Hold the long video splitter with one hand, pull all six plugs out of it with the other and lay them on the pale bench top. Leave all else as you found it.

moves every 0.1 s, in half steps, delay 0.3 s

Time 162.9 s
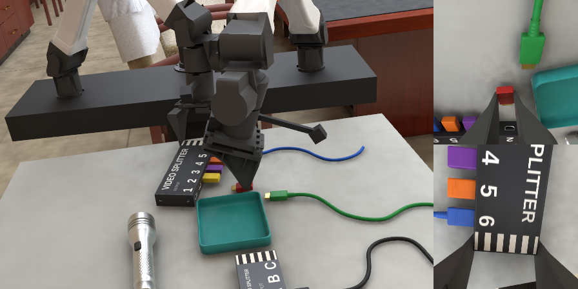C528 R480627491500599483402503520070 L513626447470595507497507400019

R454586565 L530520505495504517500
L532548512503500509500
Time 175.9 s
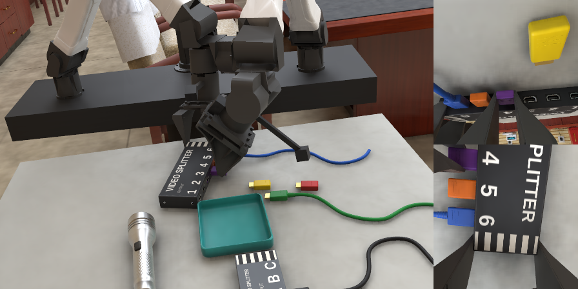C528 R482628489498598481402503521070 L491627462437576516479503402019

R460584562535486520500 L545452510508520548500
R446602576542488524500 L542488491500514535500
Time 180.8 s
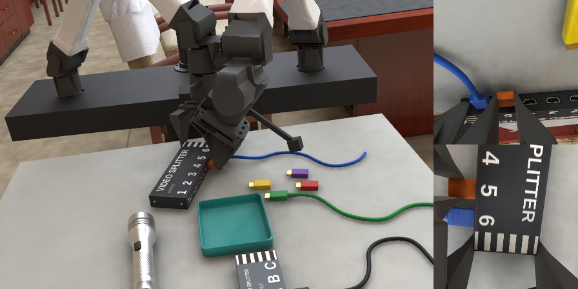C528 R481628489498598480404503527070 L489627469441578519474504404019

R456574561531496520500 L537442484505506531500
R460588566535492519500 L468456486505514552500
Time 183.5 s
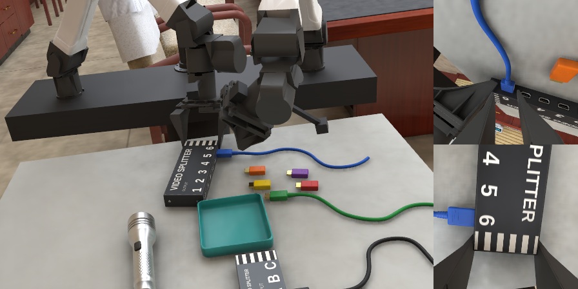C528 R483626489501597477401504513070 L498620478434566536493542410027

hold
R467562557528496515500 L479518504502502502500
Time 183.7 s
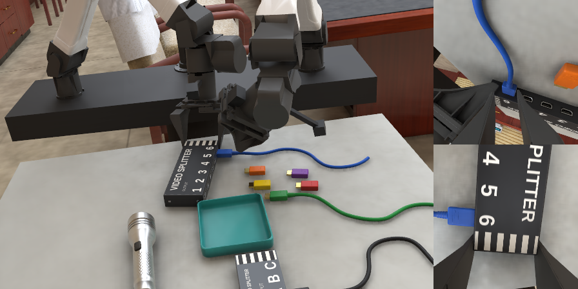C528 R483626489501597477401504513070 L498621478434566537493543410027

R433598577542502528500 L463528503501504504500
R426604582543504530500 L462534509503506505500
L471532513506504501500
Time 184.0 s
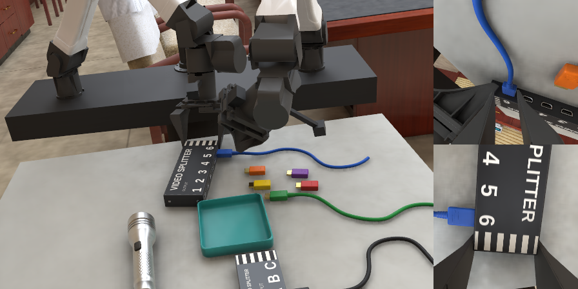C528 R483626490500597477401503513070 L498621478434566537493543410027

R429602579 L480524511506504501500
L486518510504502501485
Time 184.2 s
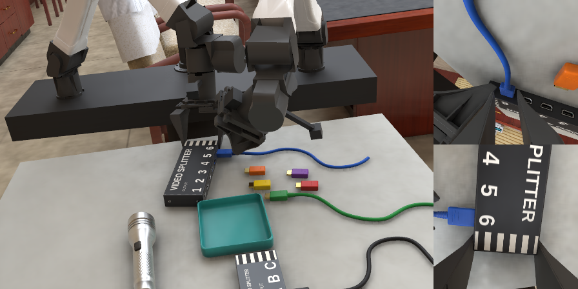C528 R483627490500598478401503513070 L494623479434565538491543410027

L486516508
hold
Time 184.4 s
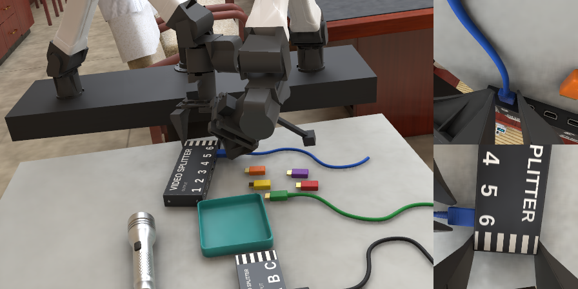C528 R483627490500598478401503513070 L493625480435565540489544411027

hold
hold
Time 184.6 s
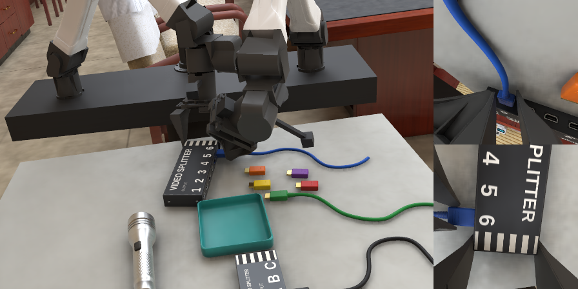C528 R483627490500598478401503514070 L492626480435565540489544411021

hold
R352600589547514557500 L551528509505504474500
R289598598553526581500 L616540511505504448500
R278598606554526585500 L678546514508506424500
R295596599551526578500 L721540515507508414500
R369586574539514552500 L681500498498506455500
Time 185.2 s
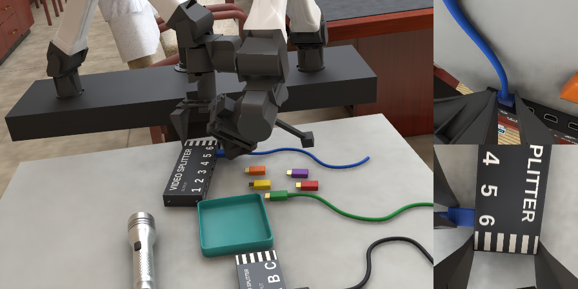C528 R481627490499598479401502514070 L494626479436566539491544411021

R443576549530498526500 L575458477482508521500
R447590558534496524500 L489460484471516546500
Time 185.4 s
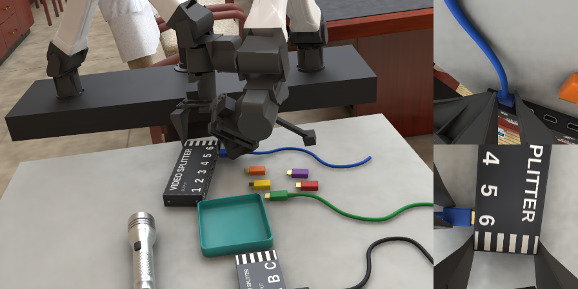C528 R481628490499598479401502516070 L504626479446575539496544411021

R435604570542496528500 L462484497467520535500
R430608573 L471512501472516517500
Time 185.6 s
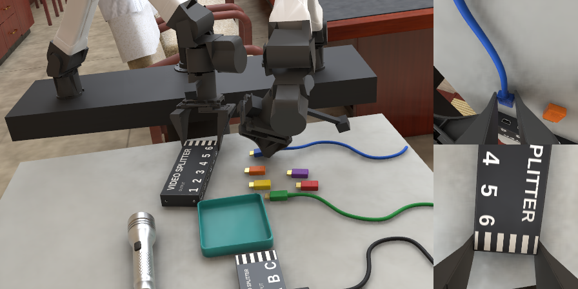C528 R482627490500598478401503516070 L513624476443574536495541409021

R432606573541496530500 L482526497478512508500
L490530500489508504500
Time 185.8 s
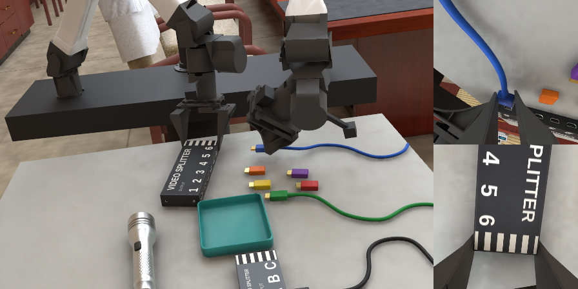C528 R482627490500598478401503516070 L510623476436569534484531406021

L493528505498504502500
L493526507
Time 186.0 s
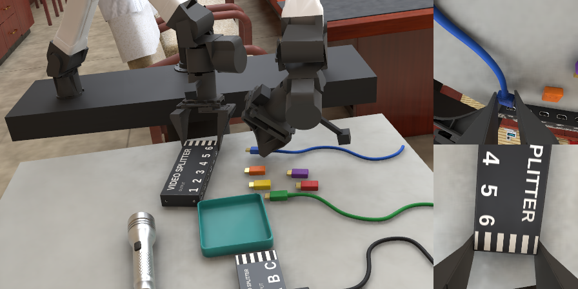C528 R482627490500598478401503516070 L509626476436570532480525405021

L495526507
hold
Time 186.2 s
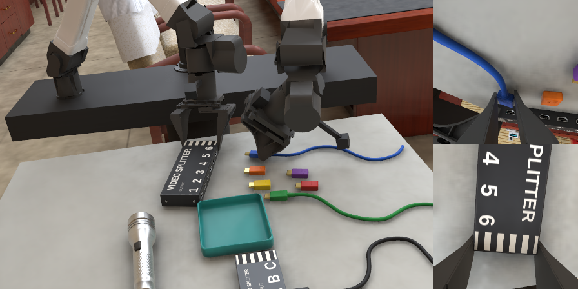C528 R482627490500598478401503516070 L508627476435570531480524405021

hold
R456560541525500517500 L493526507500504502510
R479518515509502508510 L495520505500502500506
R482510511507502505500 L502490500498500500500
R481510513 L509452496496496499500
R484502511508500503500 L512414488492492501500
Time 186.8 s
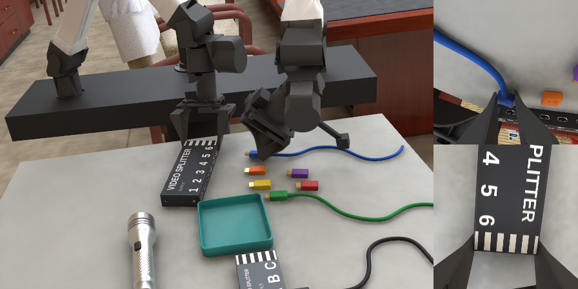C528 R482626489500597478401504516070 L509626477435569532480525405030

R484488507506498501500 L513390474484488501500
R481468507504498501500 L523388463477482502500
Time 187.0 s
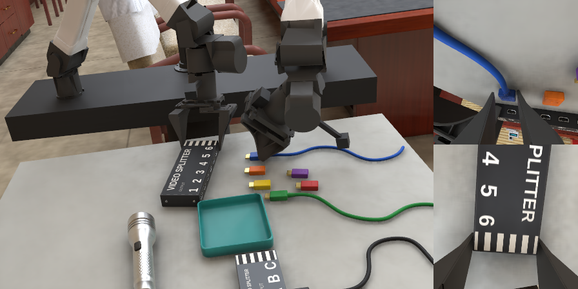C528 R482626489499597477401503517075 L509626477435569532480526405027

R481446507500498498500 L531400465475476504500
R483430503499502496500 L536416472477474502500
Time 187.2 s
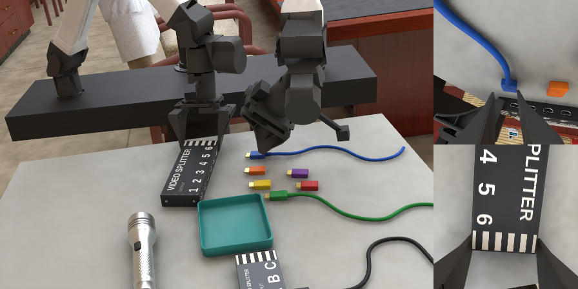C528 R481626489499598478401503517075 L510619477435570530482525405027

R484422501501506496500 L532434479481476503500
R469424501502514498500 L526454490487480504500
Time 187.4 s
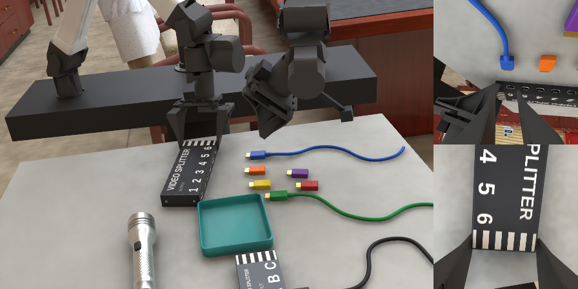C528 R480624490499598479401502516075 L512609474433571521488518402027

R460426499502520500500 L519468497493486503500
R445438498504526501500 L510480500495490503500
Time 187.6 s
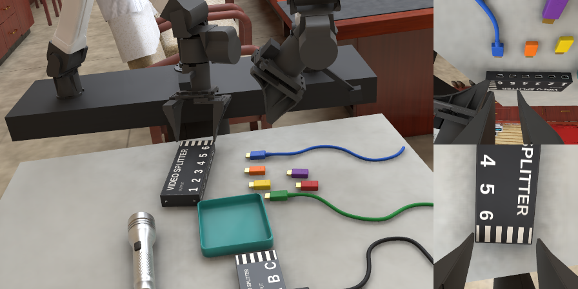C528 R479618490500598478401504516075 L515602470431572510496510401027

R441452500504526501500
R447464501504524499500
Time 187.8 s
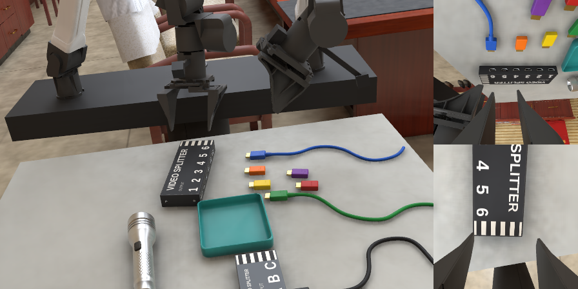C528 R476612490498598479402502521075 L517599470431572504501506400027

R457472502504520499500
R471484505504514499500
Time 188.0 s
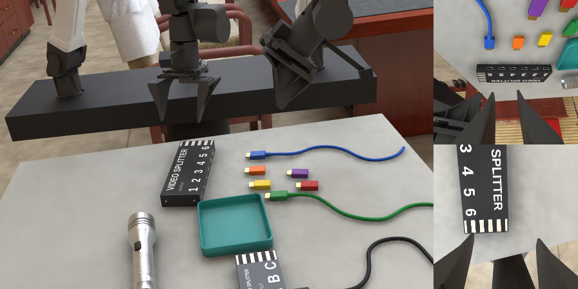C528 R470608491495598481404500528075 L518598470431572502503505400027

hold
hold
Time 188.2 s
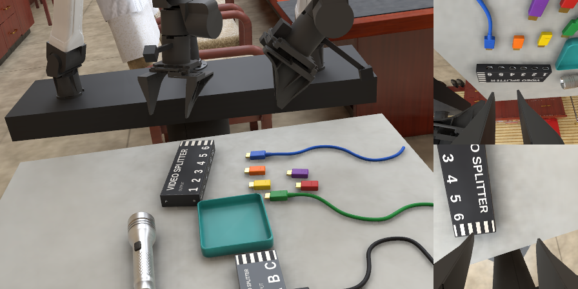C528 R466605490494598482406501535075 L518598470431572502504505400027

hold
hold
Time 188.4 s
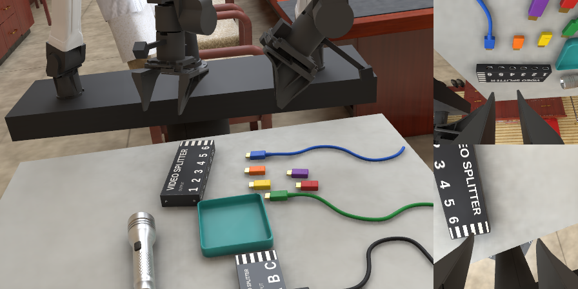C528 R464604491493598484407500538075 L518598470431572502504505400027

hold
hold
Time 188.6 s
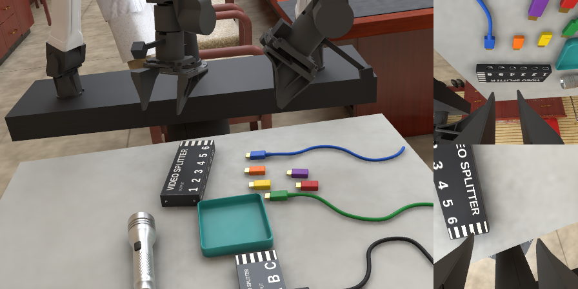C528 R464604491493598484408500538075 L518598470431572502504505400027

hold
hold
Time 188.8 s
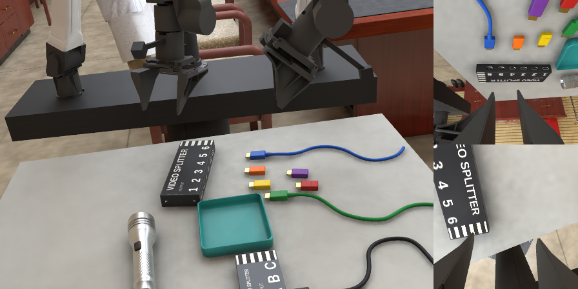C528 R464604491493598484407500538075 L518598470431572502504505400027

hold
hold
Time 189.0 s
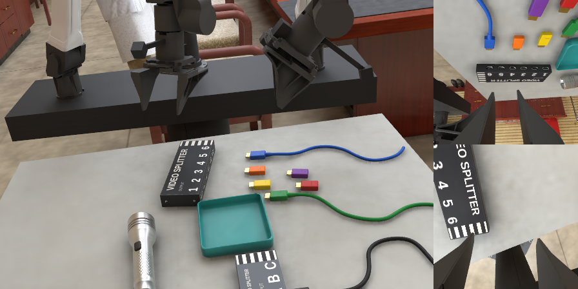C528 R464604491493598484407500538075 L518598470431572502504505400027

hold
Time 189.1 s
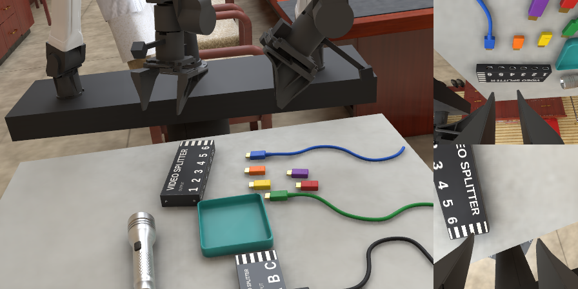C528 R464604491493598484407500538075 L518598470431572502504505400027

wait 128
R493496503
done
